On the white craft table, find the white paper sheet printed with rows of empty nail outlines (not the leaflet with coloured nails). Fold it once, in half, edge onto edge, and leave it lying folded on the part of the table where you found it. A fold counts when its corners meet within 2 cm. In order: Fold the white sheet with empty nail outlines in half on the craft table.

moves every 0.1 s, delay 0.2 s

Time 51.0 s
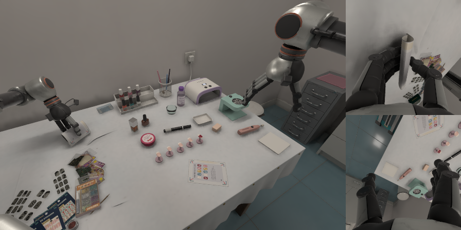C538 R578577364500600500407500536126t500425645i523574647m500574647r477574647e613531287 L388637389541588477577453457010t500518644i523491646m500490647r477490646e375564322

hold
L496504502
L493507503
L492508505501500502500
L492507505502500504500
L494505503505500509500
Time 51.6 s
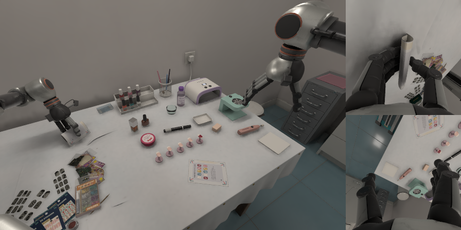C538 R578577364500600500407500536126t500425645i523574647m500574647r477574647e613531287 L387639389541588477577453457010t500518644i523491646m500491647r477490646e376566323

L496503502508500513500
L499501500509500514500
L501500499508500515500
L501501499508500515500e489485489
L502501500509500514500
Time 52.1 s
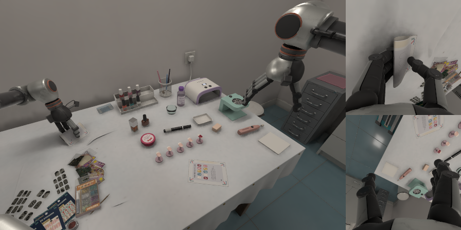C538 R578577364500600500407500536126t500425645i523574647m500574647r477574647e613531287 L384642391521597488585476452010t500518644i523491646m500491647r477490646e371560318

L503502499509500514500
L502503498508500514500
L501502500504500508500
L499502500501500503500t500501501
hold
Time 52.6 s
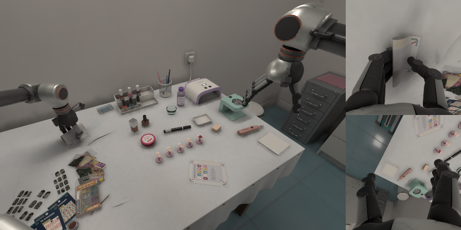C538 R578578364500600500407500536126t500425645i523574647m500574647r477574647e613532287 L384643391496600503587505451009t500518644i523491646m500491646r477490646e367557314

hold
L499503500i500498500m500498500r500498500
hold
Li500495502m500495502r500495502
Li500495502m500495502r500495502
Li500495502m500495502r500495502
Li500495501m500495501r500495501
